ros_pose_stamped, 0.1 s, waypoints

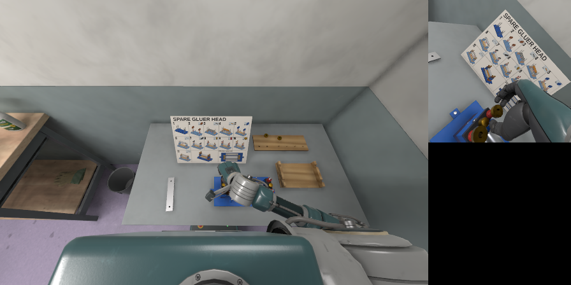R 306 -49 162, 0 -1 -100, 95 30 0, 34, tips 15 22 124, 24 72 126, 6 71 125, -10 40 64, -21 39 59. Base. Head 0 60. Camera 118 -5 795, 51 0 -86, 0 -100 0
pose: {position: {x: 0.3063, y: -0.0489, z: 0.1623}, orientation: {x: 0.591, y: 0.806, z: -0.004, w: 0.003}}
gripper: {position: 0.0340}
thumb: {thumb_x: 0.0146, thumb_y: 0.0224, thumb_z: 0.1241}
index: {index_x: 0.0240, index_y: 0.0717, index_z: 0.1256}
middle: {middle_x: 0.0061, middle_y: 0.0711, middle_z: 0.1254}
ring: {ring_x: -0.0097, ring_y: 0.0405, ring_z: 0.0638}
little: {little_x: -0.0213, little_y: 0.0393, little_z: 0.0588}
base: {forward: 0.0000, left: 0.0000, turn_left: 0.000}
head: {pan: -0.001, tilt: 1.040}

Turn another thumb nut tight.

pose: {position: {x: 0.3056, y: -0.0457, z: 0.1627}, orientation: {x: 0.279, y: 0.960, z: -0.001, w: -0.003}}
gripper: {position: 0.0337}
thumb: {thumb_x: 0.0148, thumb_y: 0.0221, thumb_z: 0.1241}
middle: {middle_x: 0.0060, middle_y: 0.0711, middle_z: 0.1255}
ring: {ring_x: -0.0097, ring_y: 0.0405, ring_z: 0.0658}
little: {little_x: -0.0210, little_y: 0.0393, little_z: 0.0591}
base: {forward: -0.0001, left: 0.0000, turn_left: 0.000}
head: {pan: -0.015, tilt: 1.036}
